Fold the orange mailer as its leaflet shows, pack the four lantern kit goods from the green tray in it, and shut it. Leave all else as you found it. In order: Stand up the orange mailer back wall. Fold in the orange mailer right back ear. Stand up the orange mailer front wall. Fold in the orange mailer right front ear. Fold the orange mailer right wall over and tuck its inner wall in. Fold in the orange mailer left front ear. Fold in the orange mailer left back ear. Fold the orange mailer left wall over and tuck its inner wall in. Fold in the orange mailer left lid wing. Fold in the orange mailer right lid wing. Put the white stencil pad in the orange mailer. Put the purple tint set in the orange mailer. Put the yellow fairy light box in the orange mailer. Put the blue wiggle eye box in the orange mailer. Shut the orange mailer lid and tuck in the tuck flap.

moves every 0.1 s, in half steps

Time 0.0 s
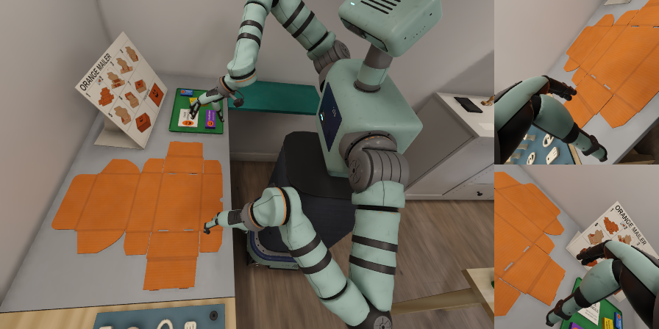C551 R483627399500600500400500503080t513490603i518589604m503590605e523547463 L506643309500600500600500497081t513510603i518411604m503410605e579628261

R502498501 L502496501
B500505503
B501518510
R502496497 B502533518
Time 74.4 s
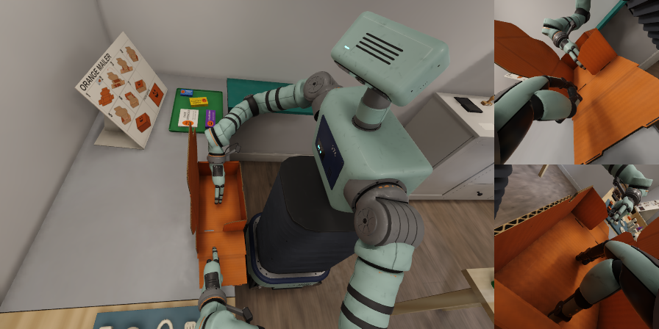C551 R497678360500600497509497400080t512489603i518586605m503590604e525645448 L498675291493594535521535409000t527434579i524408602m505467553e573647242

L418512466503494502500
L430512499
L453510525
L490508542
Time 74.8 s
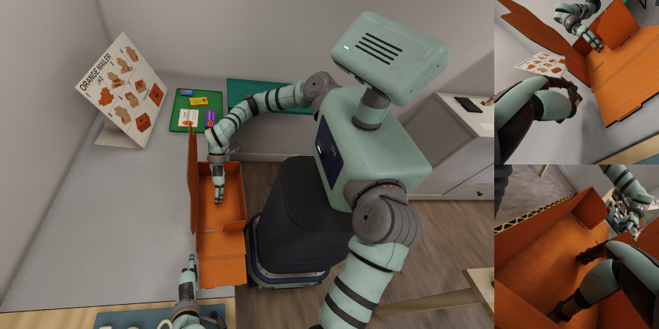C551 R497678360500600497509497400080t512489603i518586605m504590604e525645448 L482678287491592537524538411000t527434579i524408602m505467553e561648247

L522506548
L548504539497498500500
L562502530497498500500
L561498539498498499500
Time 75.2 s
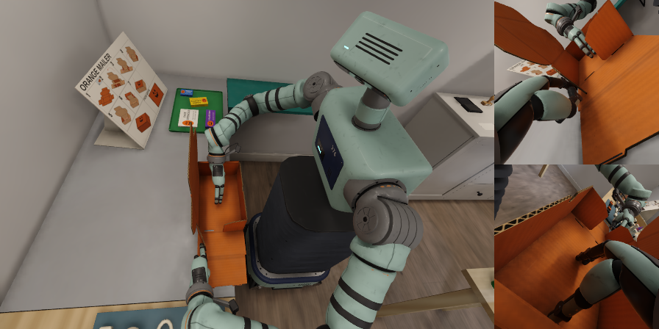C551 R497678360500600497509497400080t512489603i518586605m503590604e525645448 L491679296490593535525536410000t527434579i523408602m505467553e569651246

L551498553498496499500
L535498564497490498500i502500500
L519498570497482498500e517526522
L506498563495476504500e516532529
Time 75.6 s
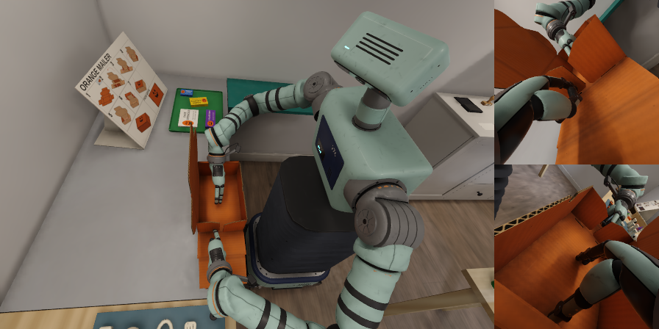C551 R497678360500600497509497400080t512489603i518586605m503590604e525645448 L499680309488594531533534412000t527434579i524409602m505467553e576655248

L496494554493472510500i501498499
L488494545492468514500
L482496539491468516500
L474496533488468516500
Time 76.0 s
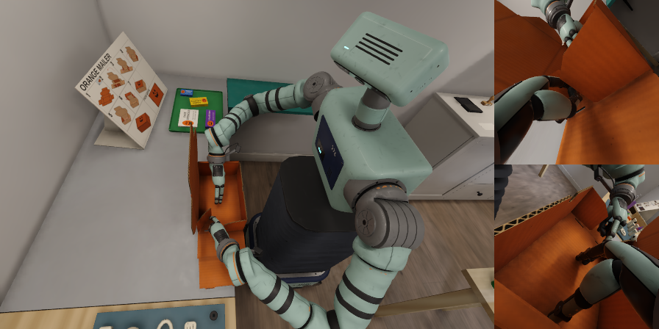C551 R497678360500600497509497400080t512489603i518586605m503590604e525645448 L496679319473594521550532420000t527434579i525408602m505467553e579662256

L470496525490470515500e503540568
L480496515494480508500e504528550
L496498502498494503500i499498500e502506511
L515496486503512495500e499482467
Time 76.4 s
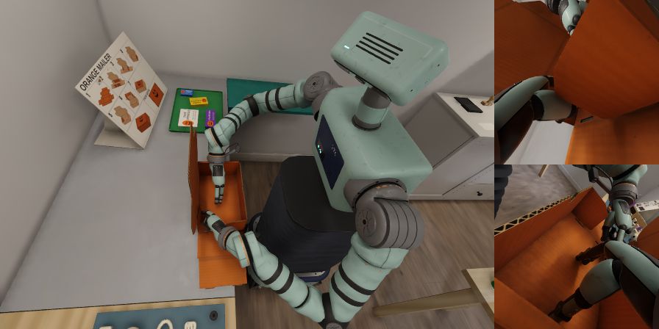C551 R497678360500600497509497400080t512489603i518586605m503590604e525645448 L492678322464593513559533426000t527434579i525407602m505467553e580667265

L528492471508526489500e498462437
L529490462509532487500i499499500e494452429
L526486457509532487500e490450434
L514482446509534487500i499499499e482448443
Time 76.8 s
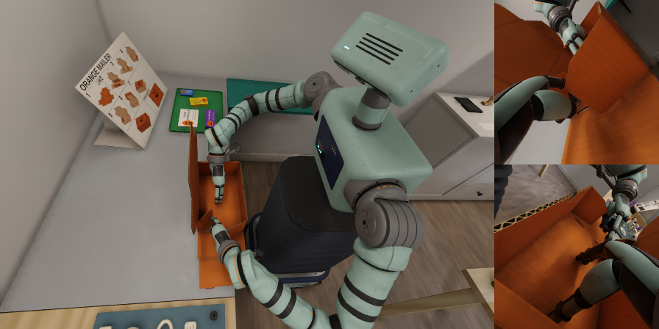C551 R497678360500600497509497400080t512489603i518586605m503590604e525645448 L498677317475594523547533418000t527434579i524406602m505467553e579658251

L506480436509532487500e482450453
L513486423510520493500i500501500
L524494414511508498500i501502501
L537502421512498504500
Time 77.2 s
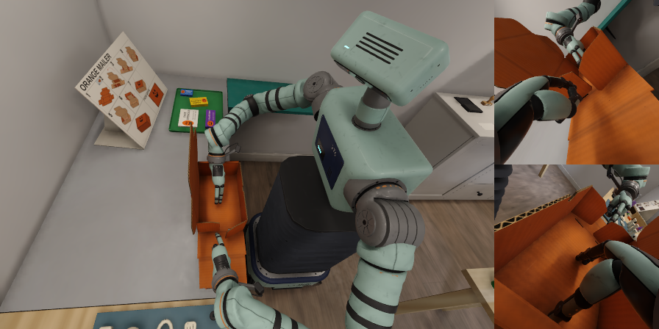C551 R497678360500600497509497400080t512489603i518586605m503590604e525645448 L502674299487593535533537413000t527434579i524406601m505467553e582649242

L551506436514488505500
L565510460514476505500i500501500
L574512482513470506500
L579512490511468508500e628518554
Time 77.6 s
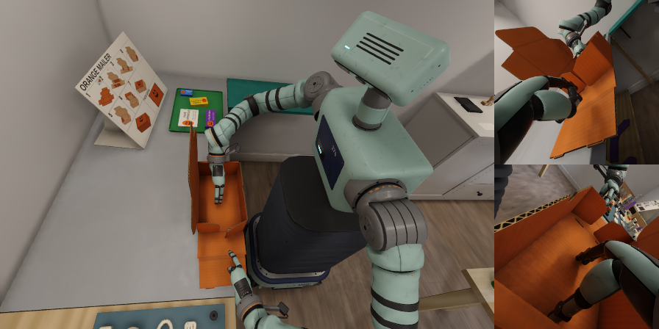C551 R497678360500600497509497400080t512489603i518586605m503590604e525645448 L515676290476588541544548424000t527434579i524408602m505467553e605650245

L575510492511468505500e618514565
L545506495508480503500e570504543
Le520500514
L500500500
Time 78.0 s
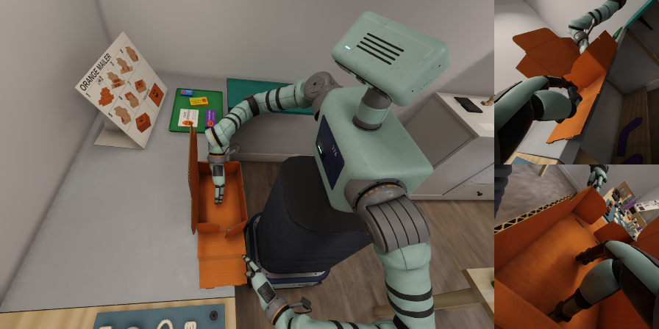C551 R497678360500600497509497400080t512489603i518586605m503590604e525645448 L525677289467585542553553434000t527434579i524408602m505467553e622652254

hold
L504498501500498500500
L522504503504488505500
L541512507510476510500
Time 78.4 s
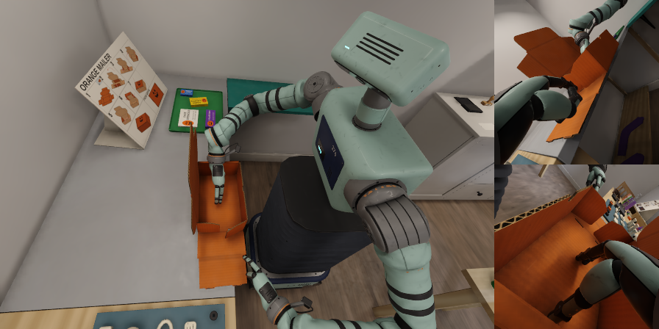C551 R497678360500600497509497400080t512489603i518586605m504590604e525645448 L527678289464584541555555437000t527434579i524408602m505467553e626652257

L546514508512472514500
L541518507511472515500
L528526505513474516500
L517532504515478520500
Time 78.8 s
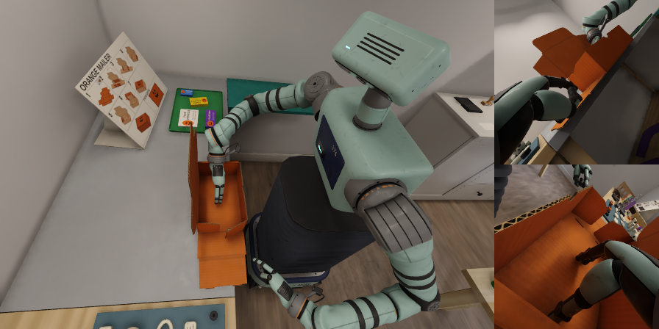C551 R498678360500600497509497400080t512489603i518586605m503590604e525645448 L535682290446574540559567455000t527434579i524408602m505467553e640655280

L507536505515482523500e501520577
L501540506514482525500e490520559
L498542503514482525500
L496540502514482522500
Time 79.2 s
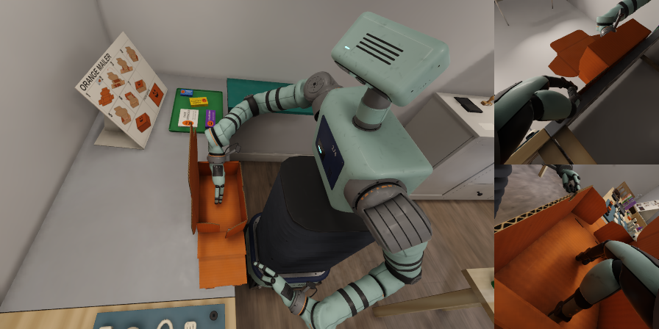C551 R497678360500600497509497400080t512489603i518586605m503590604e525645448 L535691291427557538550582472000t527434579i524408602m505467553e638660296

L486532502510486517500
L472522505506490512500
L457510501503494507500
L451496497500500500500
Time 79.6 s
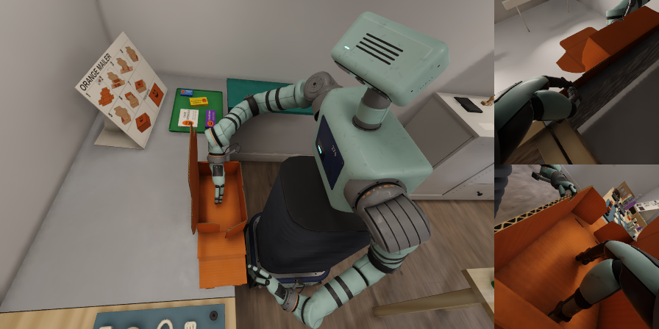C551 R497678360500600497509497400080t512489603i518586605m503590604e525645448 L529696291419546535543589481000t527434579i524408602m505467553e630666302

L467464491496508492500
L488432489495514487500
L496422492493518485500
L493426495492520484500e514478422
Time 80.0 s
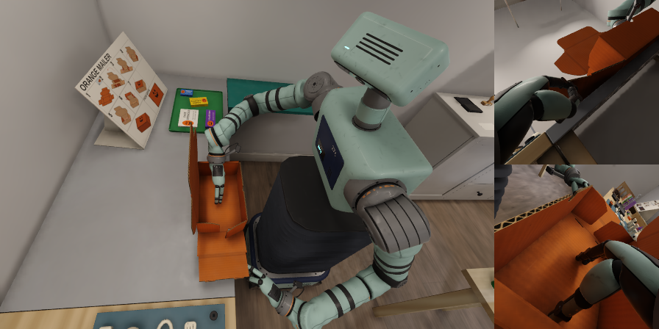C551 R497678360500600497509497400080t512489603i518586605m503590604e525645448 L525684290427555540548584473000t527434579i524409602m505467553e631664290

L489430502490522483500i500498499
L484434508487526484500
L478436514487528484500
L474440519487526484500i501493498
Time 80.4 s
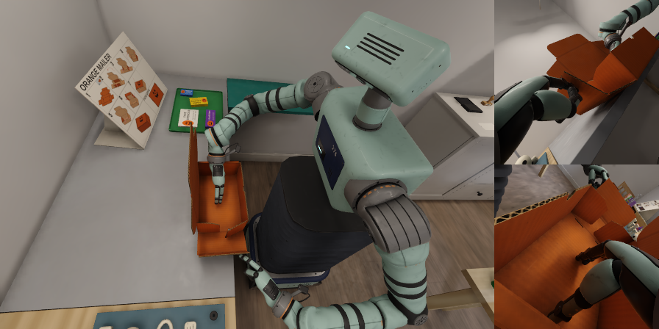C551 R497678360500600497509497400080t512489603i518586605m503590604e525645448 L522671291444568547552573456000t527434579i523412603m505467553e628657266

L468448524486526485500i501493498
L463452528485528487500
L459454530485528487500i502495498
L458458531485528487500
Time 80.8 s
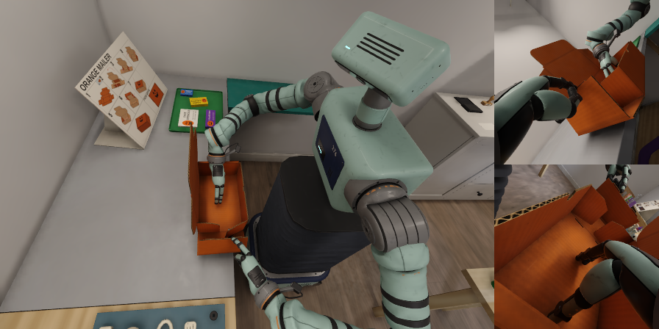C551 R497678360500600497509497400080t512489603i518586605m503590604e525645448 L514660297463579548549561437000t527434579i524406601m505467553e610648244

L456464535484528488500i501500500
L452468537481528489500i499503501
L452472537480526490500
L454474536481526492500
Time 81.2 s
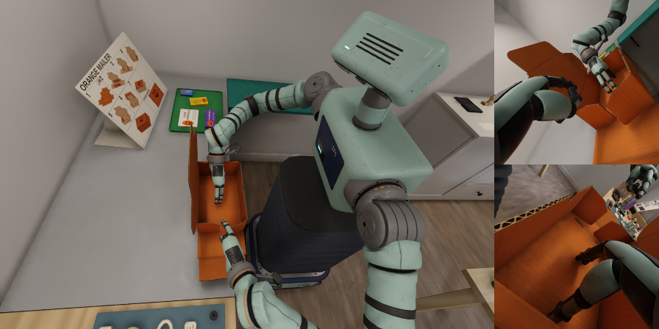C551 R497678360500600497509497400080t512489603i518586605m504590604e525645448 L504654305480589542539546420000t527434579i524407602m505467553e583638234

L456480537480526490500
L456486537479526492500
L462490539477522501500
L470494542477516505500
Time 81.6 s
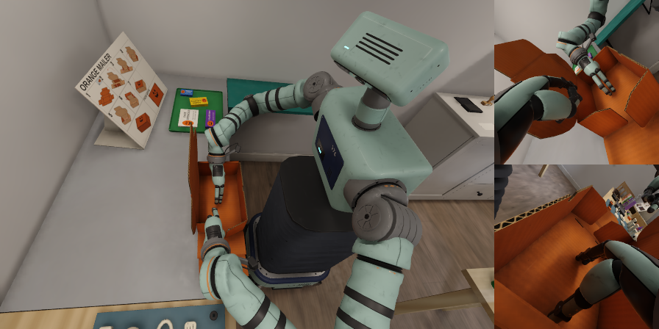C551 R497678360500600497509497400080t512489603i518586605m504590604e525645448 L495652313491595529524530408000t527434579i524407602m505467553e560632236

L478504541477510505500
L487514540475506504500
L492528531477502501500
L497536522481500499500
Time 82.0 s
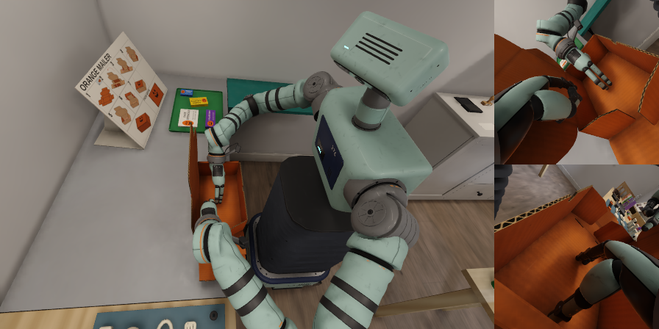C551 R497678360500600497509497400080t512489603i518586605m503590604e525645448 L492656320490599511518513403000t527434579i524407602m505467553e548630242

L499522512
hold
hold
L522494459508496496500e541500473
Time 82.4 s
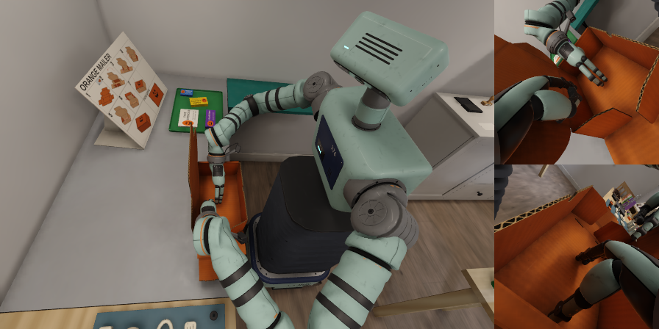C551 R497678360500600497509497400080t512489603i518586605m503590604e525645448 L491659322490599507518509402000t527434579i524407602m505467553e546630243

L542490420516490492500e584490447
L553500412519488491500e603490445
L558518421521490495500
L564538435522488501500
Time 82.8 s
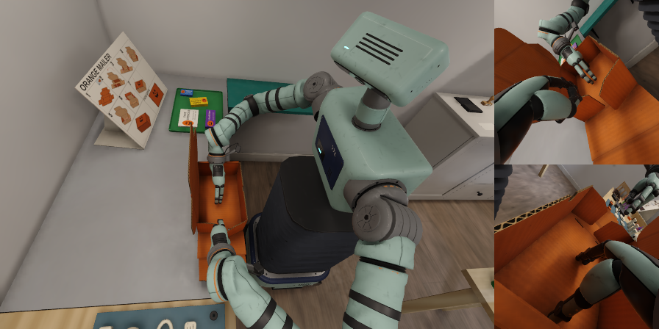C551 R498678360500600497509497400080t512489603i518586605m503590604e525645449 L502660304494598520526521406000t527434579i524407602m505467553e568629232

L562552451519488504500
L546562476512492504500
L528564503
L508554520498504499500
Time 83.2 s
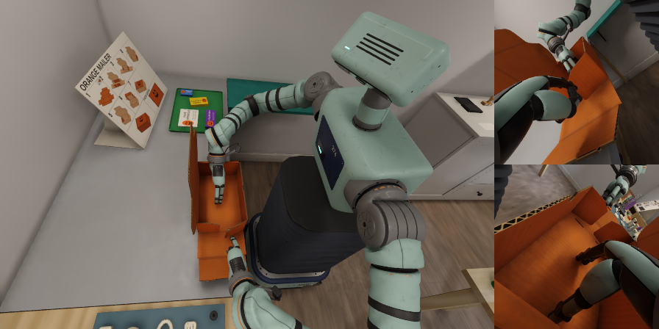C551 R498678360500600497509497400080t512489603i518586605m503590604e525645448 L513673299490595530531531410000t527434579i524407602m505467553e587636233

L494538530498510499500
L479520539498516496500
L468504548496522495500
L471496555497528493500
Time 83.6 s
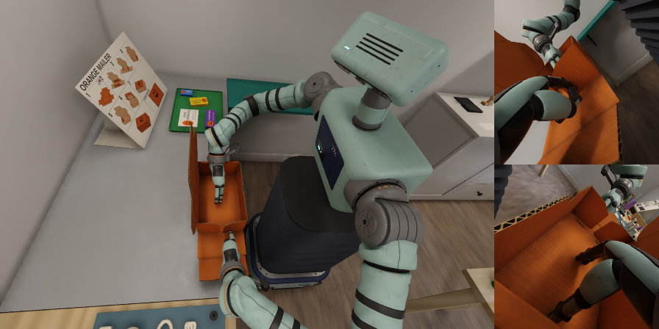C551 R497678360500600497509497400080t512489603i518586605m503590604e525645448 L509678308496596529521529407000t527434579i524407602m505467553e576642237

L483494559498532489500
L498496558498530486500
L512496555498526486500
L528496547497518490500
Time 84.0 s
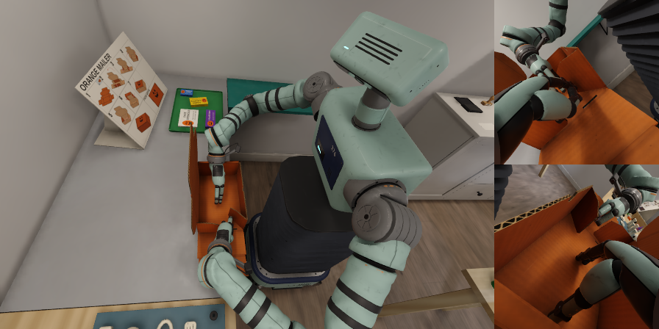C551 R497678360500600497509497400080t512489603i518586605m504590604e525645448 L508678320511596527502526404000t527434579i524408602m505467553e559643243

L537496534499510494500i501500500
L526498519
hold
hold
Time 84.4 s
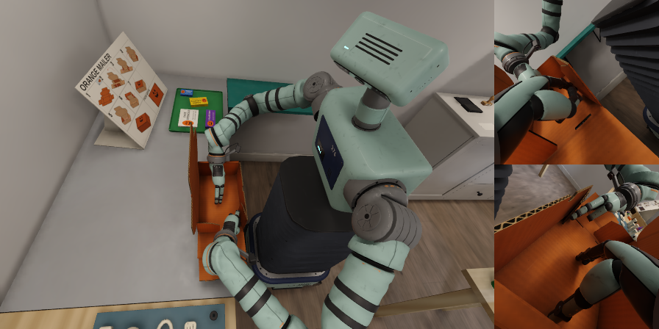C551 R497678360500600497509497400080t512489603i518586605m504590604e525645448 L513678325515596526499526403000t527434579i523409602m505467553e559643244

Li503498499
L503498502
L508498503500502500500
L513498502i504497499
hold
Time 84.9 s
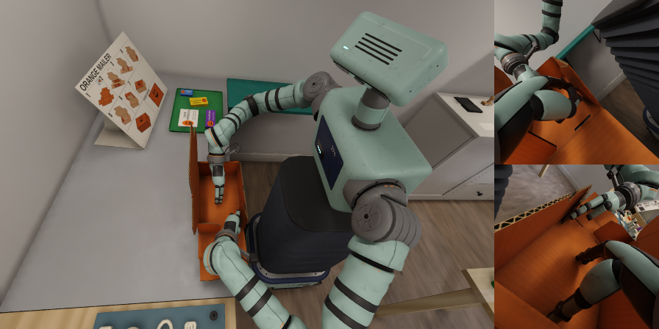C551 R498678360500600497509497400080t512489603i518586605m505590604e525645448 L514678325515595526499526404000t527434579i521409602m505467553e559643244

L501498498i505497499
L478494479499496504500i505496499
L459488458501488508500i506497499
L466482441502482511500i504498499
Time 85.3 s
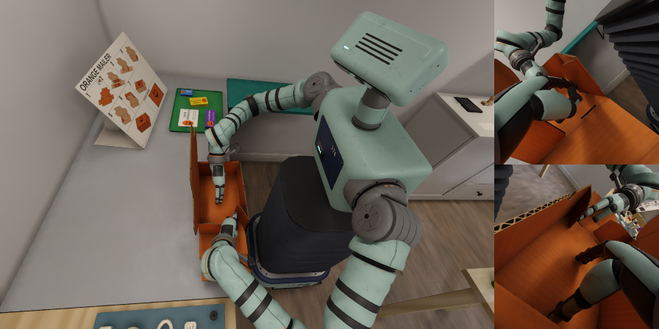C551 R498678360500600497509497400080t512489603i518586605m505590604e525645448 L510677320511596527502527404000t527434579i526406601m505467553e560642242

L484480430502476511500i502500500e554486469
L503482431504472512500i498502500
L516486436506470512500i497502501
L529494442510470510500
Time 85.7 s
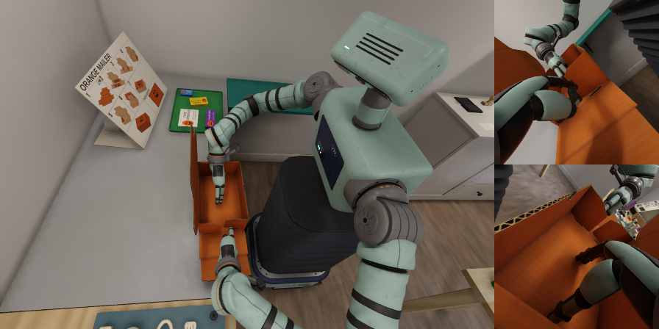C551 R498678360500600497509497400080t512489603i518586605m505590604e525645448 L509673305496595531519531407000t527434579i526407602m505467553e576639235

L538500451511470508500
L540504457513470506500i499501500
L542506461513470506500
L544508465514470508500
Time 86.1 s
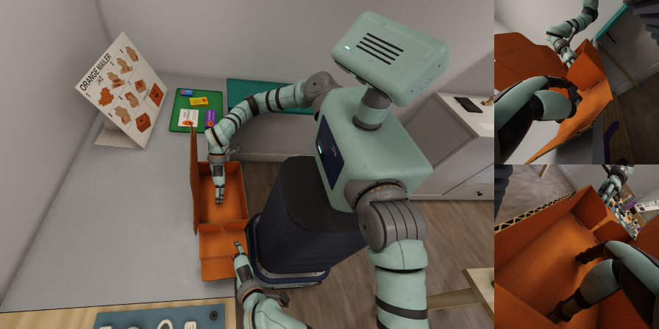C551 R498678360500600497509497400080t512489603i518586605m505590604e525645448 L517673295483591537538541417000t527434579i524408602m505467553e599638234

L546510469514472508500
L546510474514472508500
L543510477513472506500
L528506485507482505500
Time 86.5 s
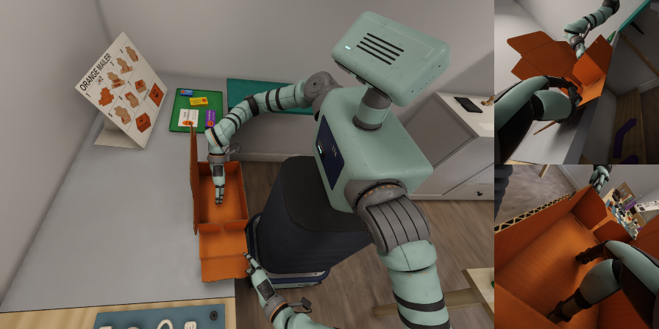C551 R498678360500600497509497400080t512489603i518586605m505590604e525645448 L527675289469586542552552432000t527434579i524408602m505467553e621641243

hold
hold
hold
hold
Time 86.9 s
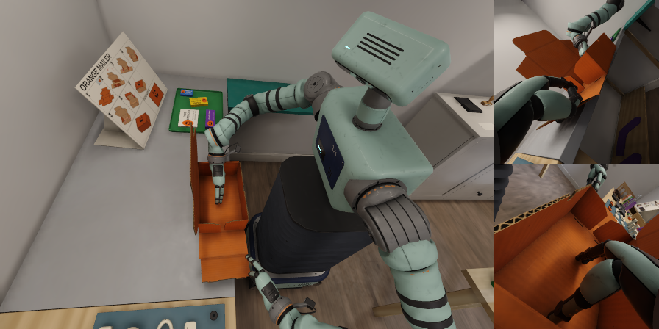C551 R498678360500600497509497400080t512489603i518586605m505590604e525645448 L528676288467585541553553434000t527434579i524408602m505467553e623641245

hold
L519508504508488506500
L537518507514476512500
L541518507512472514500
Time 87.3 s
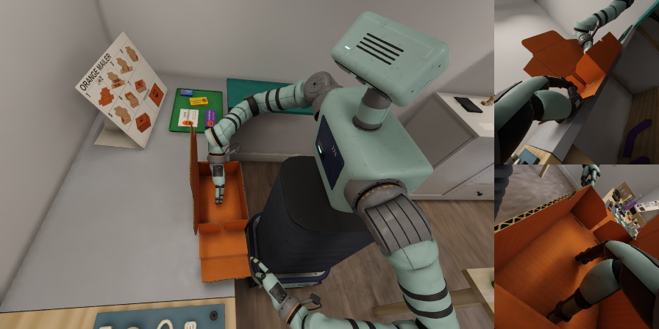C551 R498678360500600497509497400080t512489603i518586605m505590604e525645448 L533678289457580542557560444000t527434579i524408602m505467553e632644253

L539520508511472515500
L529526508513472516500
L517530507513474519500
L507534507514478522500
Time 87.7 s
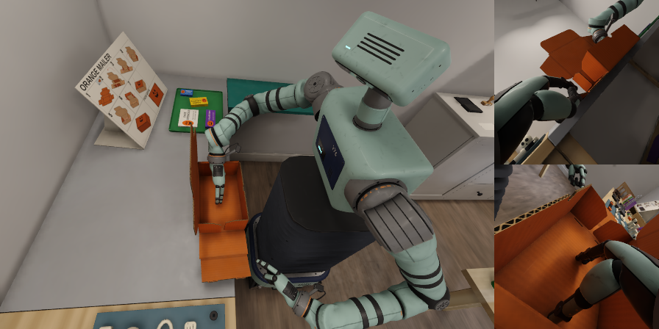C551 R498678360500600497509497400080t512489603i518586605m504590604e525645448 L538684291438568539557573463000t527434579i524408602m505467553e643651278

L500536507514482525500
L497538508514482525500
L495536507514480522500
L482528504510484517500
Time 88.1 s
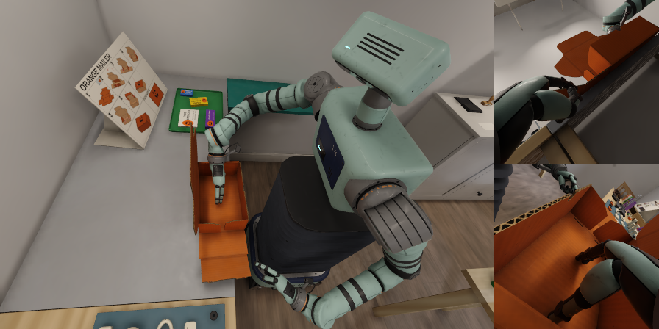C551 R498678360500600497509497400080t512489603i518586605m504591604e525645448 L536692292421551535546586479000t527434579i524408602m505467553e639659297

L469520502506490512500
L456510500
L450496498
L464462499496508492500
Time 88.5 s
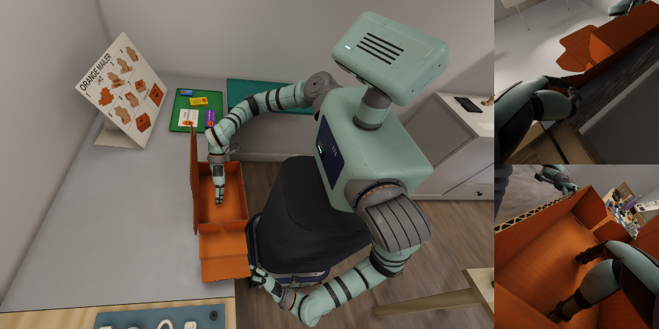C551 R498678360500600497509497400080t512489603i518586605m505591604e525645448 L526692292419548535544588481000t527434579i524408602m505467553e631665299

L484430501493516485500
L492422504491520481500e525470410
L490428507490522483500e512468390
L486436512490524483500e493464382
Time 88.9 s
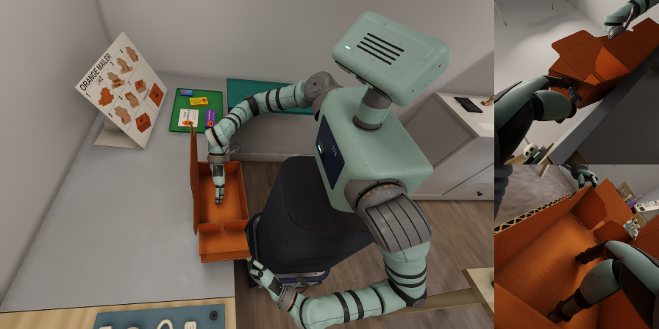C551 R498678360500600497509497400080t512489603i518586605m504590604e525645448 L524677294433561542551579467000t527434579i524410603m505467553e635659280

L481442516488526482500i501498499e472460377
L476448517487528484500i501497499e449456375
L471452521486530485500e428454380
L465456524484530484500e410452392
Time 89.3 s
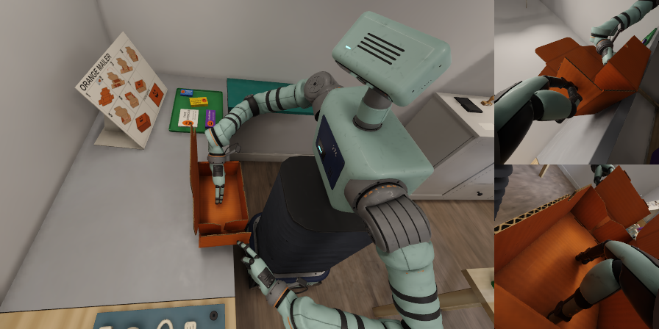C551 R498678360500600497509497400080t512489603i518586605m505590604e525645448 L519667298452574548552568448000t527434579i524409602m505467553e624649252

L461460527484528484500i501497499e396448404
L457462529483528486500e386448422
L454466531482528487500e378450440
L451470531482528487500
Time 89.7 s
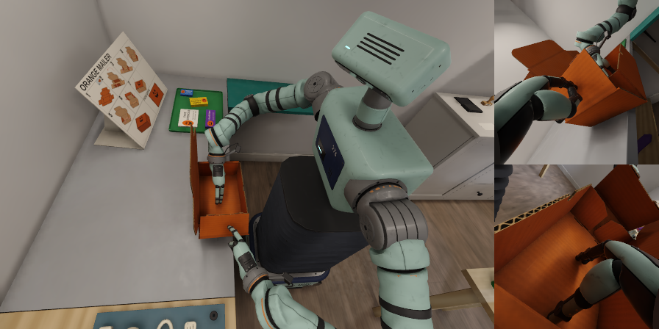C551 R498678360500600497509497400080t512489603i518586605m505590604e525645448 L510660304471584545545554429000t527434579i525407602m505467553e599637234

L451474531481528489500
L451476534480528490500
L453478535478526489500i499499500
L456480537476526493500i499500500
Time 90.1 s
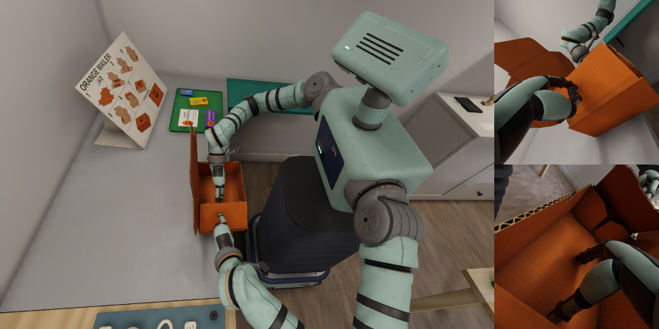C551 R498678360500600497509497400080t512489603i518586605m505590604e525645448 L500656311487593535532537413000t527434579i525406601m505467553e572630232

L458482539476524495500
L465488539472518502500
L473496537468512507500i500501500
L486512534472506505500
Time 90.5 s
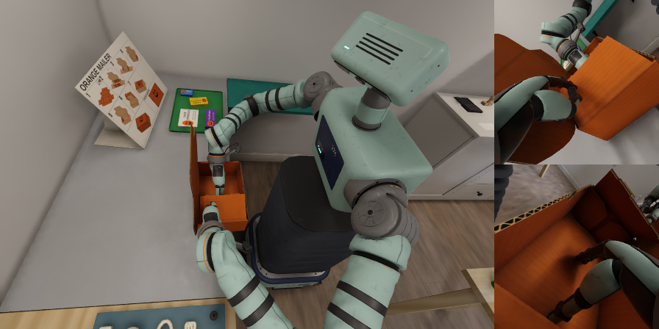C551 R498678360500600497509497400080t512489603i518586605m505590604e525645448 L493655319489598515520517404000t527434579i524407601m505467553e552625237

L495526528477500501500
L497518518486500500500i500501501
hold
hold
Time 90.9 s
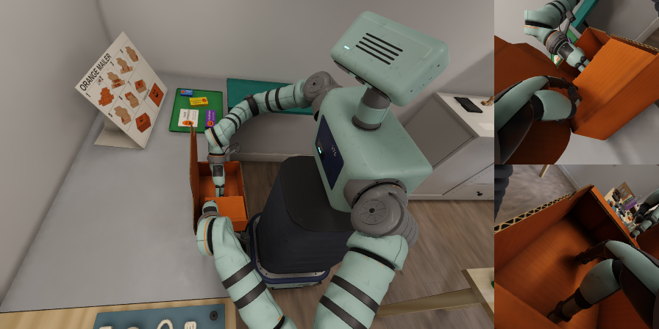C551 R498678360500600497509497400080t512489603i518586605m505590604e525645448 L493658321490599507520509402000t527434579i524408602m505467553e546625241

L500500500
R500510503 Li500499500
R500496503t501503501i500501499m499499501
R500476503i500499500e491490499 Li500498499
R507444505498500499500t501507501i500493500m499494501e487478508
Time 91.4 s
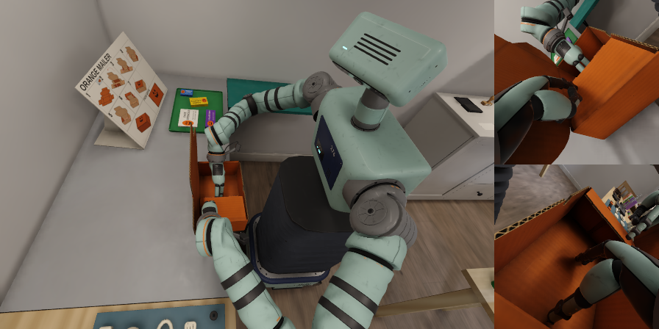C551 R498675360500600498509498400080t513492604i518583606m504589605e524644448 L492659321490599507520509402000t527434579i525407602m505467553e546625240

R516418509494496498500t500512501i500491500m500489501e484466518
R521406512491494499500t500513500i500493499m500487500 Li499500500
R522406511491494499500t500511500i500492499m500488500
R519426494490494497500t500511500i500491500m500488500 Li499501500
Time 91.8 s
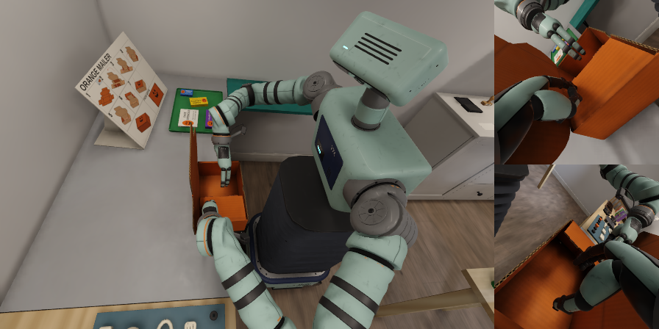C551 R502655362500600492513492401055t513506605i518573605m503575605e520635453 L492659321490599507520509402000t527434579i524407602m505467553e546625240

R515450472490496497500t500513500i500489500m500488500 Li500501500
R512470452491496499500t500506500i500490500m500488500 Li500501500
R511486439491494499500t500504500i500495500m500495500
R512494432491494499500t500503500i500497500m500496500e486520441
